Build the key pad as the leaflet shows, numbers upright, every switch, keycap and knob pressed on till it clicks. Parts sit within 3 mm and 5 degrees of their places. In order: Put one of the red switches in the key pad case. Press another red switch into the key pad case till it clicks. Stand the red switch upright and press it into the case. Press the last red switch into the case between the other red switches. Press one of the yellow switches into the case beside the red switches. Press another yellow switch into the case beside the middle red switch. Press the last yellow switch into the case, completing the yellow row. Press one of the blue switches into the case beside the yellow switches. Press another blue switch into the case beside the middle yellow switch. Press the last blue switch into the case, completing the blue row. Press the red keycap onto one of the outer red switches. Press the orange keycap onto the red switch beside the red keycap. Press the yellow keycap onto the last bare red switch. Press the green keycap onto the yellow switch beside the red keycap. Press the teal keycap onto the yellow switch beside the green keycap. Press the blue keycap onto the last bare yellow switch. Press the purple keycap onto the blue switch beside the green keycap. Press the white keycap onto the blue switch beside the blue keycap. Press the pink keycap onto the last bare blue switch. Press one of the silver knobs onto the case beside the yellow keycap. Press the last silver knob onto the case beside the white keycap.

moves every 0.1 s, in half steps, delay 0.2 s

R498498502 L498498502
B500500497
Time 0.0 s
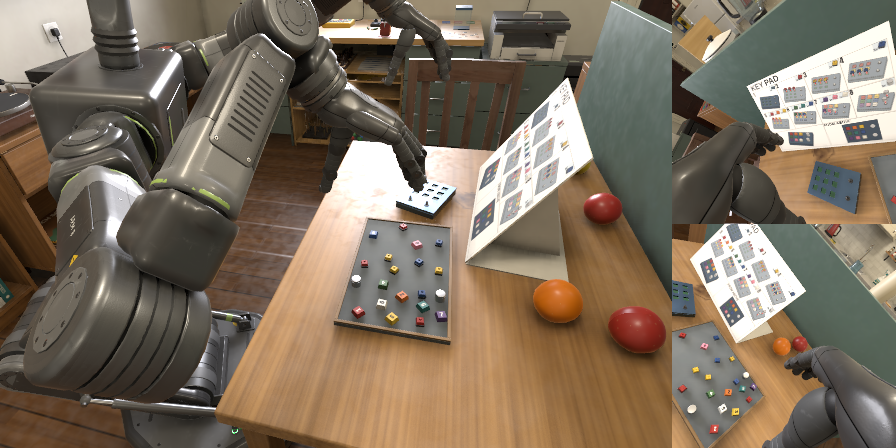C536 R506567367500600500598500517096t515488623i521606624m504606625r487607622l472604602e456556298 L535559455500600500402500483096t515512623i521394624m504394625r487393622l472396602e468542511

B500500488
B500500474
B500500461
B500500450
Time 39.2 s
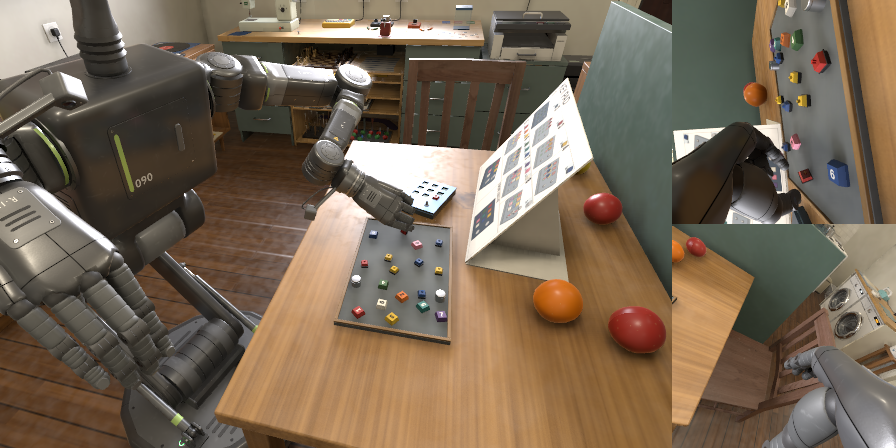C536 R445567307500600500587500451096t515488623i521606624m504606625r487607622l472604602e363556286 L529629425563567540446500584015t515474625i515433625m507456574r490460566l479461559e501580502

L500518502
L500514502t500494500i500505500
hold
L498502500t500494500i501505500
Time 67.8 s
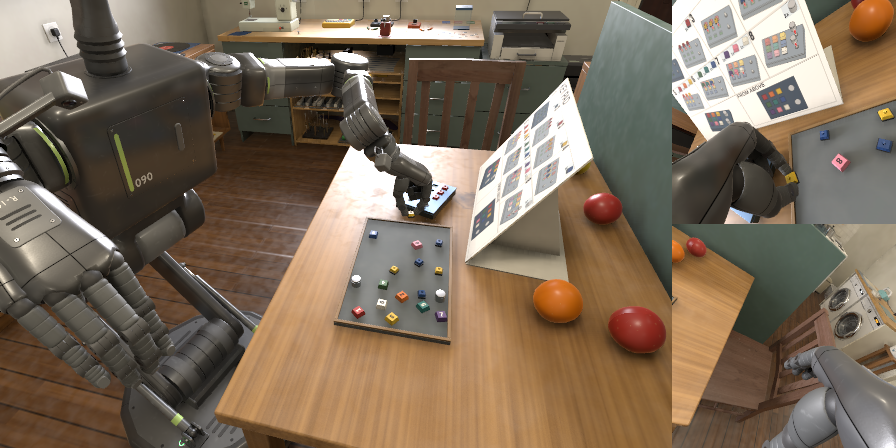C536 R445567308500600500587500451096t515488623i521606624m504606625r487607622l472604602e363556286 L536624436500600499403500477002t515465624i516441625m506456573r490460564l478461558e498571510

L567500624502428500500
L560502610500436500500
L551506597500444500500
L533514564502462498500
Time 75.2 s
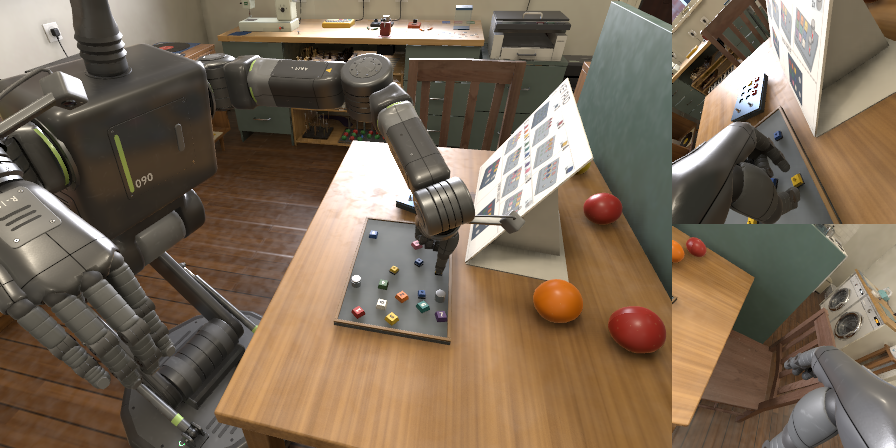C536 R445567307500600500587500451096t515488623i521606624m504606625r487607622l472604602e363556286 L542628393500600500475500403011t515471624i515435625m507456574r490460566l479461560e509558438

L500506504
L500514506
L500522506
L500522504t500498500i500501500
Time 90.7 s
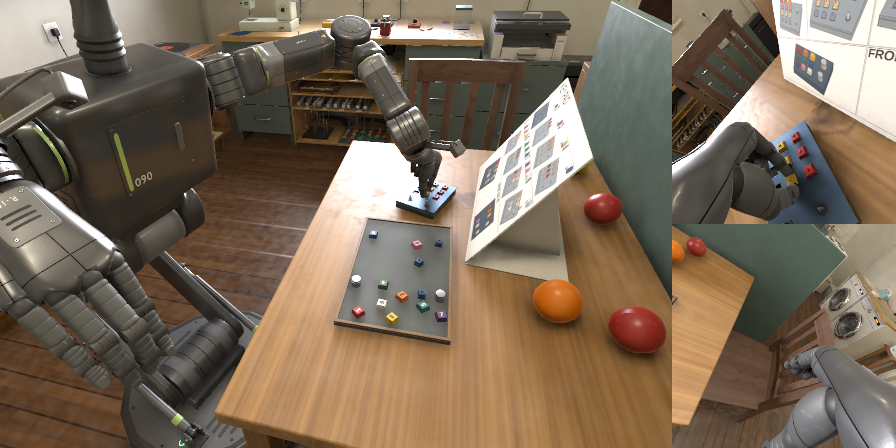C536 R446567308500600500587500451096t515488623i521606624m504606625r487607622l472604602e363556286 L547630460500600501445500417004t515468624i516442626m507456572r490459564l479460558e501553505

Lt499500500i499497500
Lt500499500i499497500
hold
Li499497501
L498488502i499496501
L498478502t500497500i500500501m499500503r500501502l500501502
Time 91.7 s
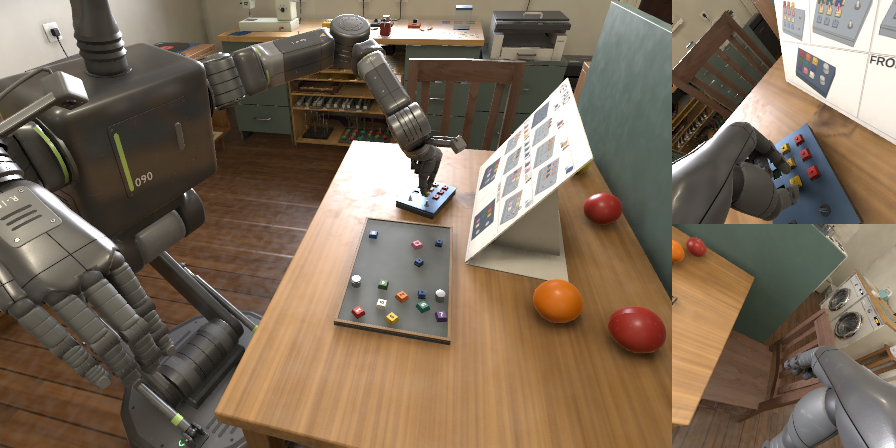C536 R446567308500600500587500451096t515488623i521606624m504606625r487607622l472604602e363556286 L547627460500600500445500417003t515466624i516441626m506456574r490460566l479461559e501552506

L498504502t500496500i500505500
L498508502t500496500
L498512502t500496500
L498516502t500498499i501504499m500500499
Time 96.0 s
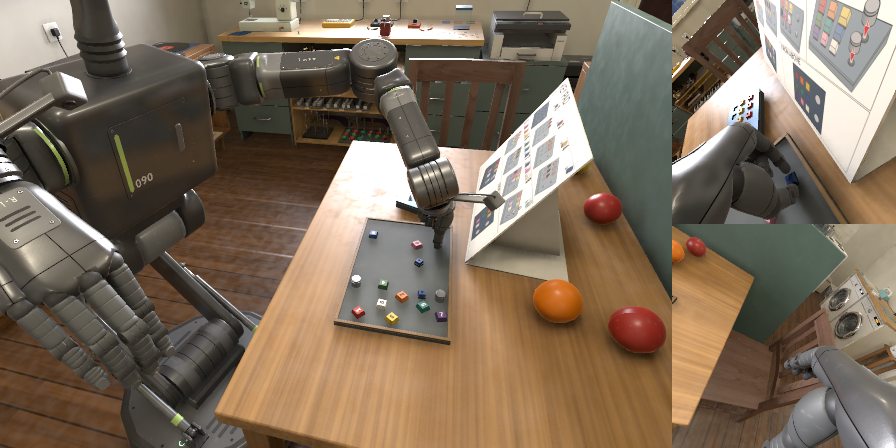C536 R445567307500600500587500451096t515488623i521606624m504606625r487607622l472604602e363556286 L547633415500600500463500407004t515466624i516439625m506456574r490460566l479461559e513557461

Lt500499500i500504500
Lt500498499i500501499
Lm500500499r500500499l500500499
L498496502t501498499r500500498
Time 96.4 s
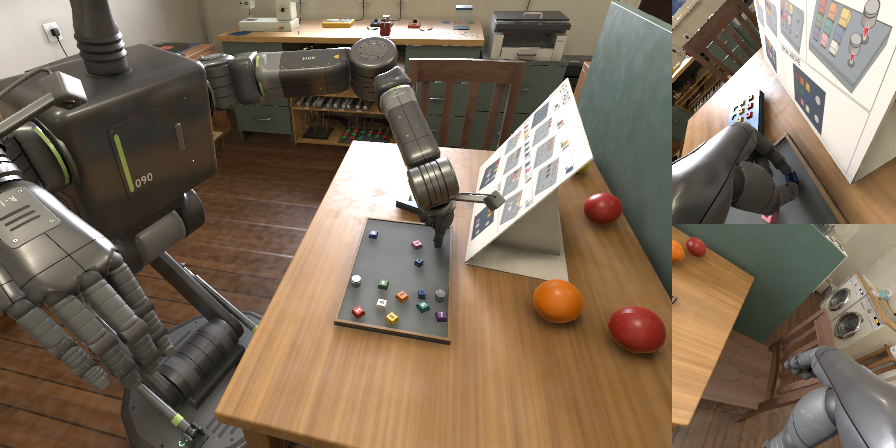C536 R445567307500600500587500451096t515488623i521606624m504606625r487607622l472604602e363556286 L547632415500600500463500407002t515465625i516441626m506456574r490460566l479461559e513556460

L498490502i500501500m500501498l500499498
L498476504
L501466510500502500500
L501460538500506502500t500499500
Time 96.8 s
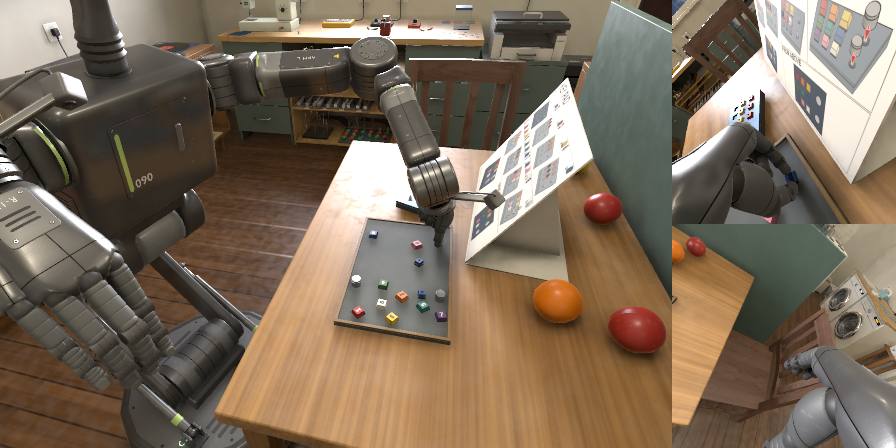C536 R445567307500600500587500451096t515488623i521606624m504606625r487607622l472604602e363556286 L547631415500600500463500407001t515464624i516440625m506456572r490460564l479460558e513555461

L503464572500510500500
L506472608500512500500e489476605
L507482630500514500500t500497499e479480626
L506490638500516502500e467488635
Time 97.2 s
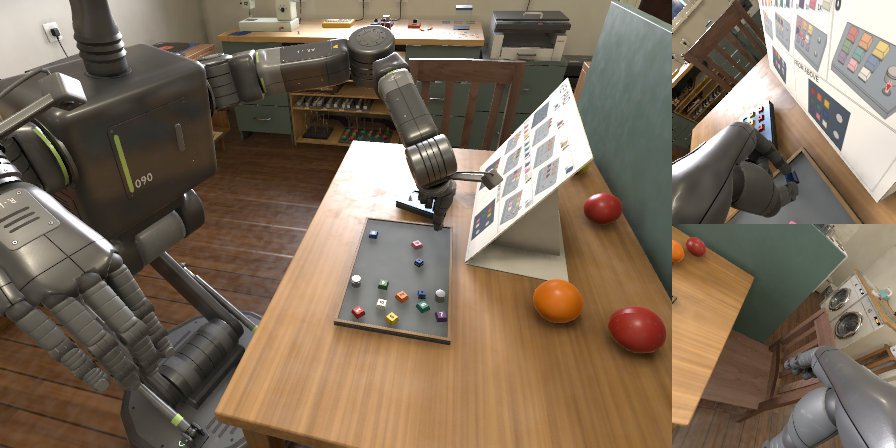C536 R445567307500600500587500451096t515488623i521606624m504606625r487607622l472604602e363556286 L547624427500600500458500409002t515465624i516441625m506457572r490460564l479460557e512551474

L504496640500516500500e457498633
L506498640500516500500t500498500
L506500638500516500500
L505502624500514500500
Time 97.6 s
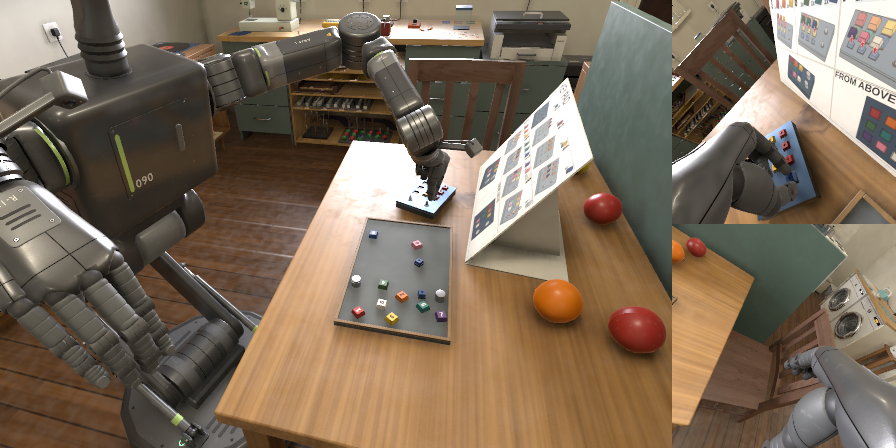C536 R446566308500600500587500451096t515488623i521606624m504606625r487607622l472604602e363556286 L549623453500600500449500414001t515464624i516440625m506457572r490460564l479460557e504550499

L503506606502512500500i500502499
L503514568502508500500
L501522538
L499518512
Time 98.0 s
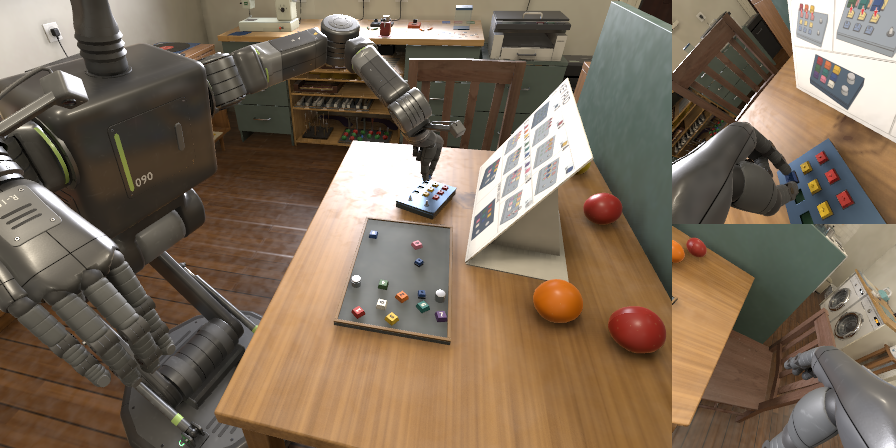C536 R445566308500600500587500451096t515488623i521606624m504606625r487607622l472604602e363556286 L550625474500600500442500419001t515464625i516441625m506457572r490460564l479460557e493554516

hold
L498498500500500498500
L498498500
hold
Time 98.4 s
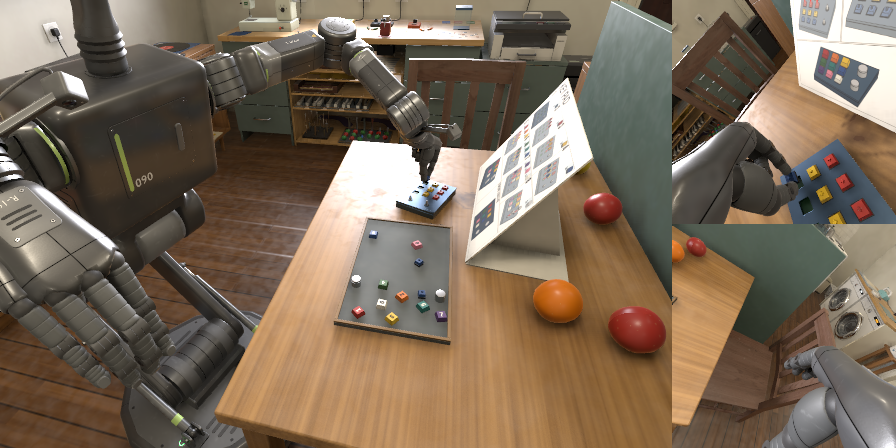C536 R446567308500600500587500451096t515488623i521606624m504606625r487607622l472604602e363556286 L550627475500600500441500419001t515464625i516441625m506457572r490460564l479460557e493555517

hold
hold
hold
L498498498
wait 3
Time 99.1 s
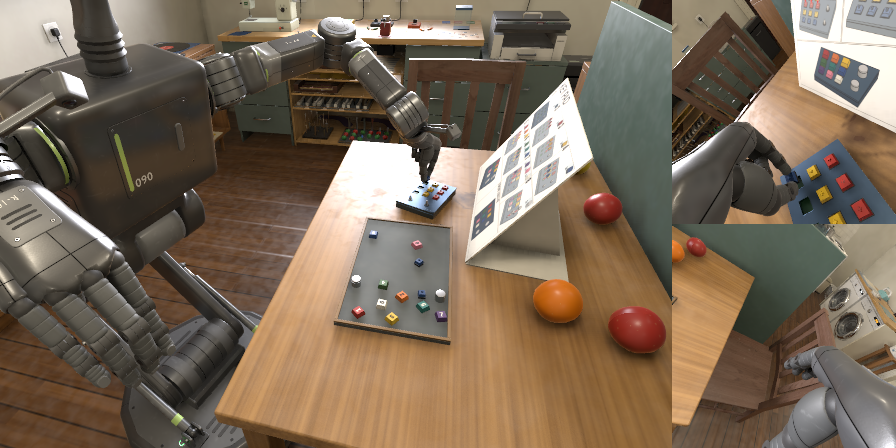C536 R446566308500600500587500451096t515488623i521606624m504606625r487607622l472604602e363556286 L550627475500600500441500419001t515464625i516441625m506457572r490460564l479460557e493555517

L498496498500498500500
L496498496500494500500
L496502496
L496508498
L498510500
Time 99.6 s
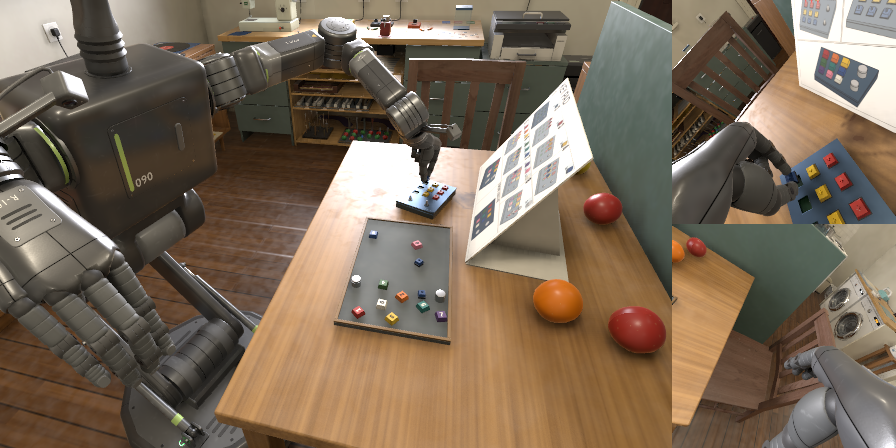C536 R446566308500600500587500451096t515488623i521606624m504606625r487607622l472604602e363556286 L549627474500600500443500418001t515464625i516441625m506457572r490460564l479460557e494555516

L498508502
L500504500
hold
hold
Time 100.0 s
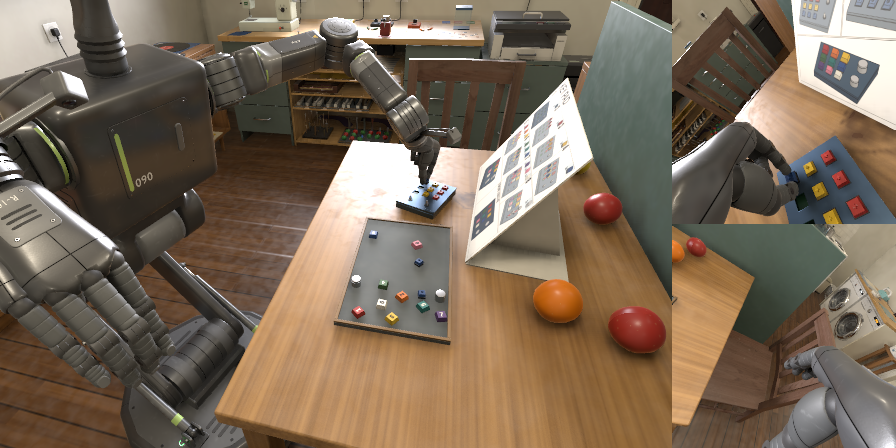C536 R446567308500600500587500451096t515488623i521606624m504606625r487607622l472604602e363556286 L549629474500600500444500417001t515464625i516441625m506457572r490460564l479460557e494555516

hold
Lt500499500i500501500
Lt500501500i500501500
Li500499500
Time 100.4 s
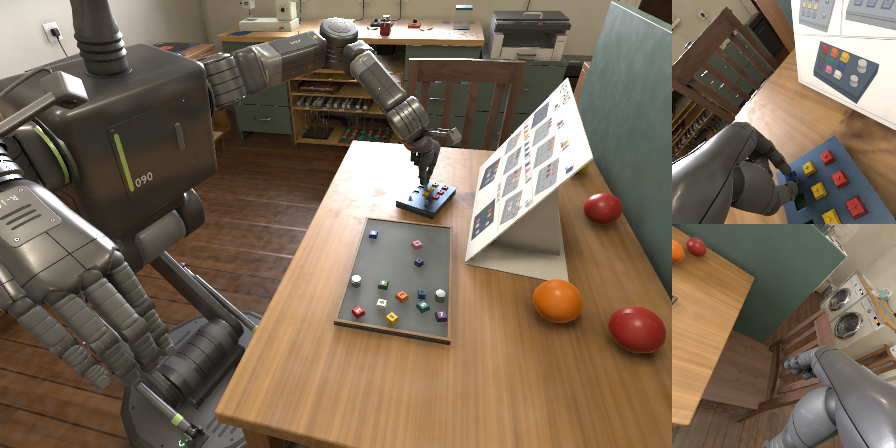C536 R445567308500600500587500451096t515488623i521606624m504606625r487607622l472604602e363556286 L549630474500600500444500417001t515464625i516440625m506457572r490460564l479460557e494555516

Lt500502500i500498500
Lt500503500i500497500
hold
Lt500504500
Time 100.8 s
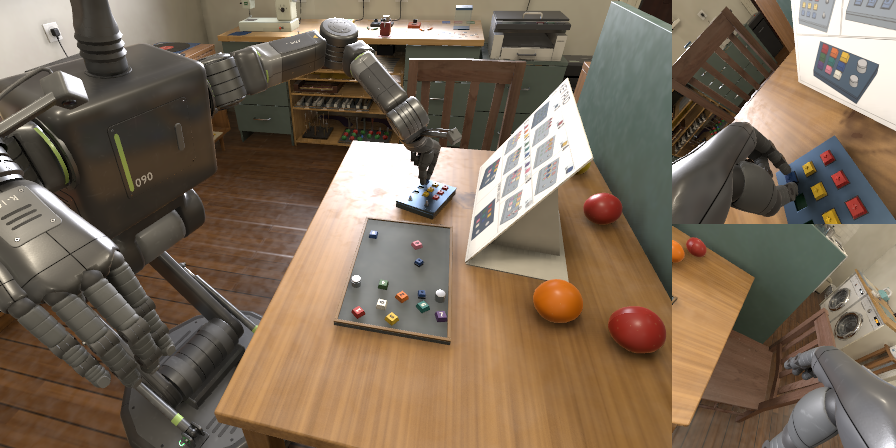C536 R446567308500600500587500451096t515488623i521606624m504606625r487607622l472604602e363556286 L549630474500600500444500417002t514465624i516439625m506457572r490460564l479460557e494555516

Li499500500
L498492500i500501500
L498482500
L498478502t501495500i501504500m500500502r500500502l500501502
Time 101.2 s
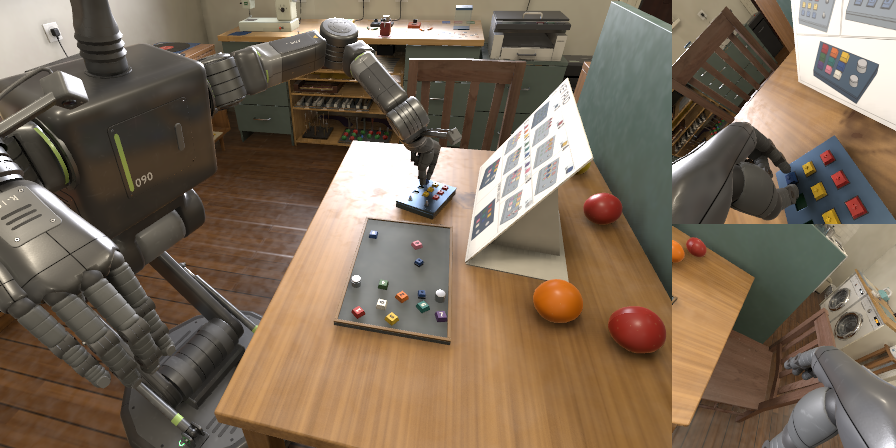C536 R446567308500600500587500451096t515488623i521606624m504606625r487607622l472604602e363556286 L549630474500600500444500417006t514468624i515438625m506457572r490460564l479460557e494555516

L500482504i500504500
Lt501495500i500504500
Lt500495500i500504500
L500502500t500496500i500504500
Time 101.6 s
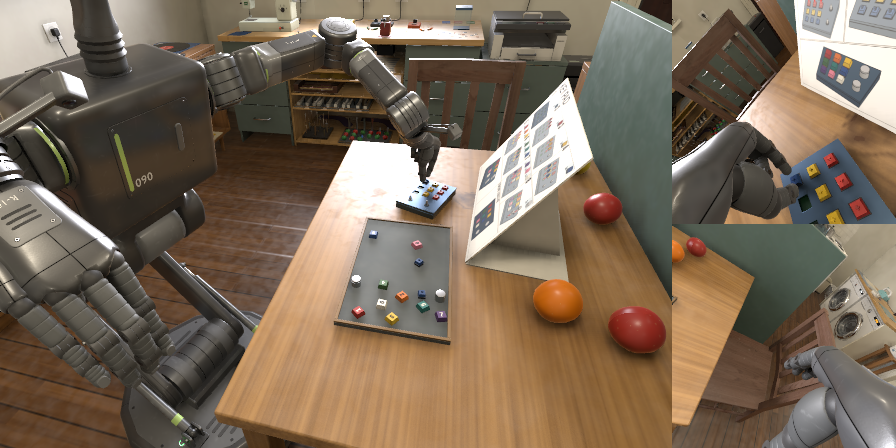C536 R445566308500600500587500451096t515488623i521606624m504606625r487607622l472604602e363556286 L549627475500600500444500417000t515465624i516442625m506457573r490460566l479461559e493555517

L500506500t500496500i501505500
L500510500t500495500i501505500
L498514502t500498499i500502499
L498516504t500498499i500502499m500500499r500500499l500500499
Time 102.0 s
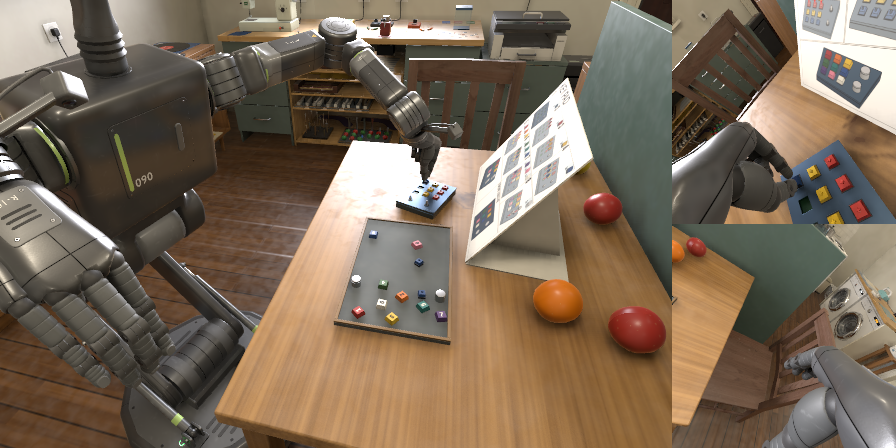C536 R446567308500600500587500451096t515488623i521606624m504606625r487607622l472604602e363556286 L550627475500600500444500417000t515460625i516446626m506457574r490460566l479461559e493555517

L498520506
L498522504m500500498r500500498
L498520504l501499499
hold
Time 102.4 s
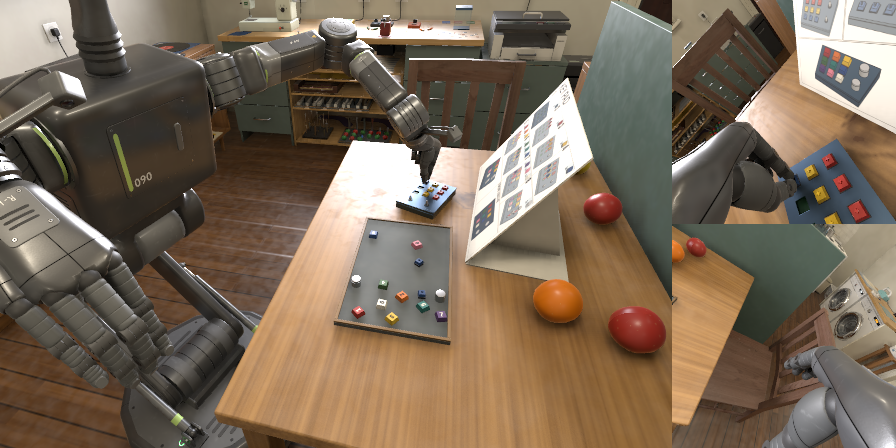C536 R445566308500600500587500451096t515488623i521606624m504606625r487607622l472604602e363556286 L550629475501600500444501417000t514462625i517449625m506457573r490460565l478461559e494556516

hold
L496498502t501498500
L496480498t500499500l500501500
L495464484500502502500t500501500i500499501
L489456463500504500500t499503500i499496501
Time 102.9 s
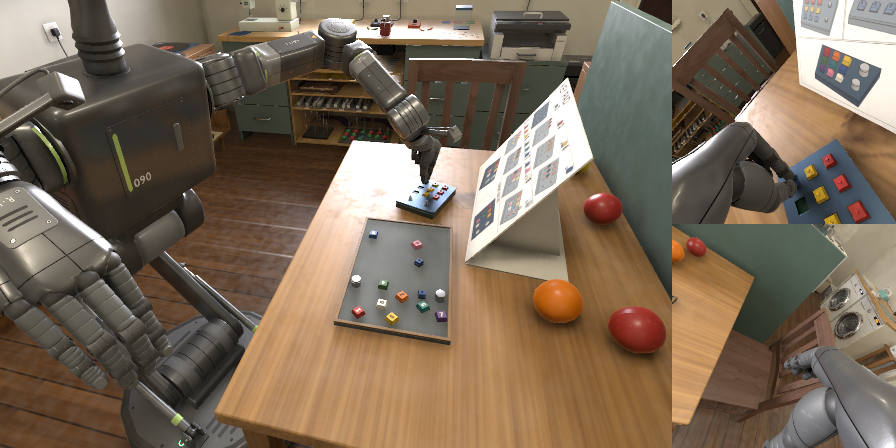C536 R445567308500600500587500451096t515488623i521606624m504606625r487607622l472604602e363556286 L550628475500600500444500417000t515461625i517449625m506457572r490460564l479460558e493556517

L483460429500506500500t500507500i498486502m500500501r500500501l500500501
L477474399500508500500t500512500i498486501m500500502r500500502
L473486380500510500500t501510500i499488500e551480422
L471494372500510500500t501505500i500495499l500500501e552476408
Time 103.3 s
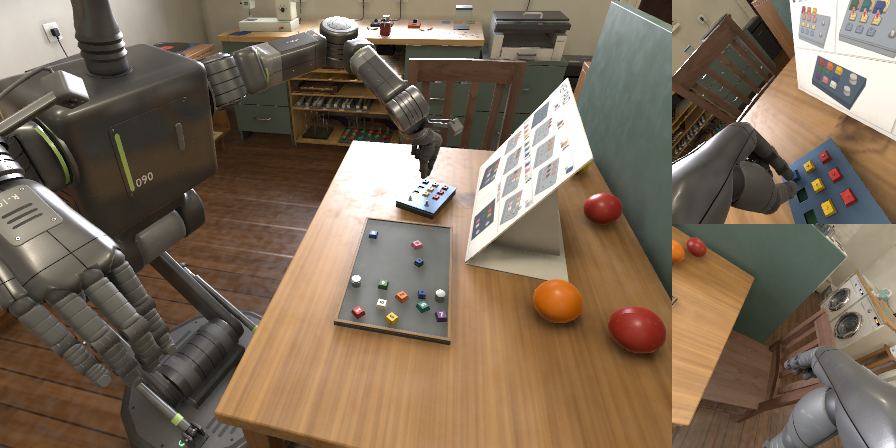C536 R445566308500600500587500451096t515488623i521606624m504606625r487607622l472604602e363556286 L548621466500600500441500419001t514466625i516443626m506457572r490460564l479461558e497553511

L471494370500510500500t501500500i500498499
L469496368500512500500
L469500368500512500500
L469502370498512500500e530496388
